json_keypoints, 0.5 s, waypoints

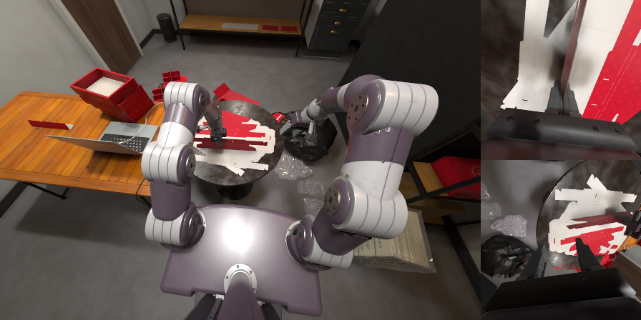R 495 -149 224, 16 33 -93, -22 93 30, 56. L 514 183 68, 4 0 -100, 100 4 4, 5. Camera 10 8 776, 50 6 -86, 12 -99 0
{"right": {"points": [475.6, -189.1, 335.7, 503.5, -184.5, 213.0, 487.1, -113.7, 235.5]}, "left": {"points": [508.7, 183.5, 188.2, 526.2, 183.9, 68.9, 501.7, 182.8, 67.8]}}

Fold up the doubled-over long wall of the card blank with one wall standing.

{"right": {"points": [475.9, -189.5, 335.6, 503.8, -184.9, 213.0, 487.4, -114.2, 235.4]}, "left": {"points": [482.8, 216.9, 215.2, 503.8, 191.3, 99.3, 479.7, 188.5, 98.1]}}
